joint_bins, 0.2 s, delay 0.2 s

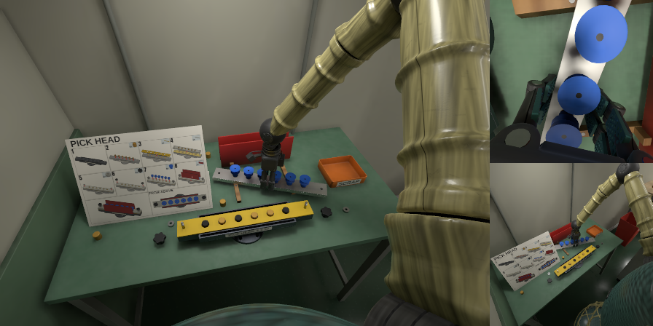R joints 129 29 8 111 121 29 -19, 665 -347 888, 0 0 -100, 83 -56 0, 56. Torso joints 724. Base. Head -22 44. Camera 128 -32 1576, 67 -27 -70, -38 -93 0

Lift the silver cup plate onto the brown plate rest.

128 128 128 128 128 128 128 159 128 128 128 128 128 128
